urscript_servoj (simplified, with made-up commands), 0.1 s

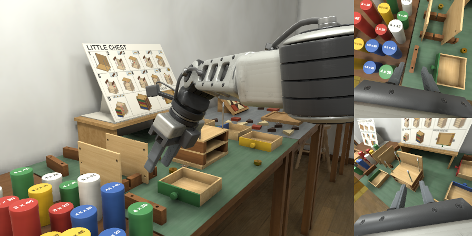R joints 95 73 -98 126 71 -34 -157, 474 -171 241, 62 53 -58, 65 -76 0, 34. L joints 77 82 -85 120 61 -66 -137, 443 375 141, 47 9 -88, 0 -99 -10, 44. Torso joints 436. Base. Camera 53 825 383, 59 -78 -23, -80 -60 0
right: servoj([1.6600, 1.2678, -1.7034, 2.2014, 1.2356, -0.5977, -2.7392])
right: rq_move(176)
left: servoj([1.3420, 1.4384, -1.4896, 2.0910, 1.0685, -1.1483, -2.3983])
left: rq_move(152)
set_torso([0.436])
set_base([0.000, 0.000, 0.0000])

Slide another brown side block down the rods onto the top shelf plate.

right: servoj([1.6606, 1.2683, -1.7031, 2.2026, 1.2350, -0.5985, -2.7385])
left: servoj([1.3363, 1.4367, -1.4928, 2.0903, 1.0614, -1.1423, -2.3935])
